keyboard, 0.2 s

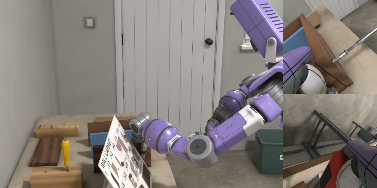R 203 713 1555, -97 18 -15, 23 54 -81, 34, tips -1 21 122, 20 66 125, 5 74 126, -15 66 121. L -3 754 1504, 1 100 -6, 14 -6 -99, 10, tips 15 -32 124, 20 -57 124, 4 -57 124, -12 -55 121. Base. Camera 791, 0 29 96, 100 1 0

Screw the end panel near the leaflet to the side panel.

R> a1 x15 L> x10
